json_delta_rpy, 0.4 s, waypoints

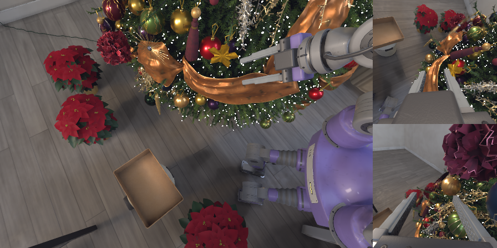R 392 -242 1286, 89 -13 -43, -8 -99 13, 80. L 405 -103 1002, 54 -26 -80, 36 -78 51, 40. Camera 504 213 1356, 4 -38 -93, -97 -22 5

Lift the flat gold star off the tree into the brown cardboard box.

{"right": {"position": {"x": 0.2, "y": 0.0, "z": -0.2}}, "left": {"position": {"x": 0.0, "y": -66.8, "z": -14.0}, "rotation": {"roll": 20.2, "pitch": -4.4, "yaw": -15.2}}}
